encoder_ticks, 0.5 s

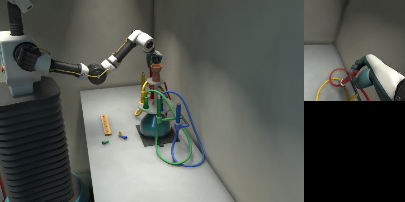R joints 66 6 68 28 -96 -16, 678 -204 314, 1 16 -99, 90 43 7, 7, tips 15 35 124, 24 55 124, 7 59 125, -10 43 55, -22 42 50. Torso joints 330. Base. Camera -168 -1667 922, 45 78 -44, 87 -50 1
2798,2121,2823,2371,958,1867,7,15,35,124,24,55,124,7,59,125,-10,43,55,-22,42,50,330,0,0,2048

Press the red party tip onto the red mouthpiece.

2802,2121,2822,2371,947,1871,0,16,34,124,24,57,125,8,60,126,-10,43,55,-22,42,50,330,0,0,2048
